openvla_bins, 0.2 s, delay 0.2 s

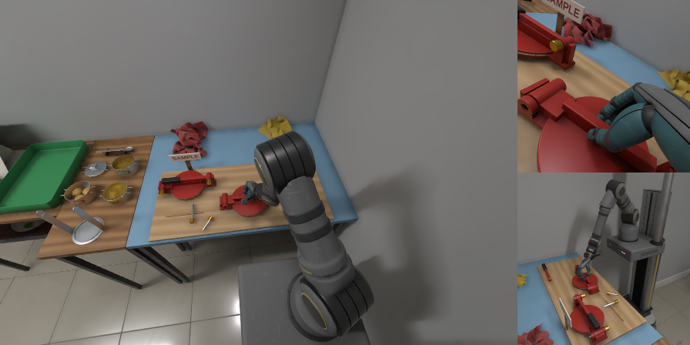R -52 100 845, -35 62 70, -20 -78 59, 8, tips 14 29 104, 17 49 105, 4 49 105. Base. Camera 777, 0 -62 -79

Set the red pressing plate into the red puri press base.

127 128 128 128 128 128 26 127 115 133 128 137 131 128 134 131 128 128 128
